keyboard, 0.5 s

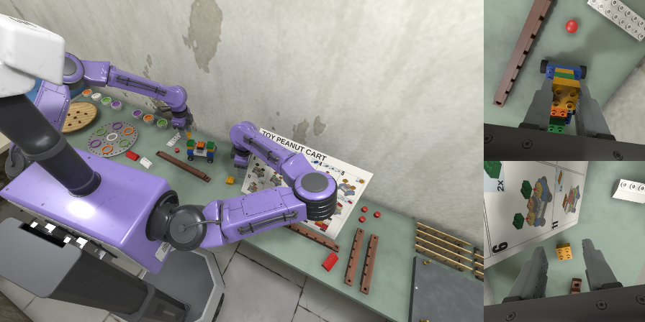R 2 763 541, -1 100 1, -23 0 -97, 46. L -257 759 736, 0 100 0, 19 0 98, 31. Base. Camera 896, 0 79 61, 100 0 0

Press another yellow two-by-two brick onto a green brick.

R> d13 s8 L> d4 f12 s1 q1 x31
